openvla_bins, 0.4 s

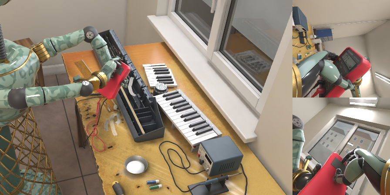R -115 -109 1291, 32 6 95, 52 -85 -12, 11, tips 14 23 90, 14 58 91, 5 37 57. L -127 -84 1310, -34 -12 -93, -79 -51 35, 77, tips 12 2 105, 17 -88 103, 3 -86 106. Camera 1068, 8 -78 -62

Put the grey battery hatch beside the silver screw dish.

125 128 119 128 128 128 0 128 128 128 128 128 128 128 128 127 128 128 128 128 128 128 196 128 128 128 128 128 128 128 128 128
